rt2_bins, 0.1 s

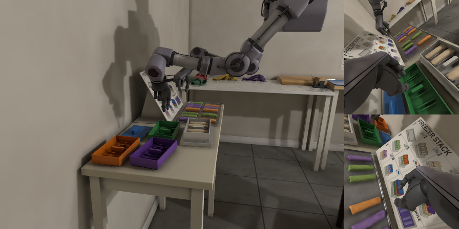R 519 -250 126, -3 -4 -100, 78 62 -5, 13, tips 15 27 125, 22 66 125, 5 43 74, -11 40 66, -27 37 59. L 549 183 132, 0 0 -100, 4 100 0, 22, tips 15 -28 124, 22 -65 126, 5 -65 125, -11 -40 66, -27 -38 59. Base. Camera 335 1349 455, 15 -95 -29, -99 -16 0

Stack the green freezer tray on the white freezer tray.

0 128 128 128 128 128 128 221 128 128 128 128 128 128 128 128 128 128 128 128 128 128 128 128 129 114 128 128 128 199 128 128 128 128 128 128 128 128 128 128 128 128 128 128 128 128 128 128
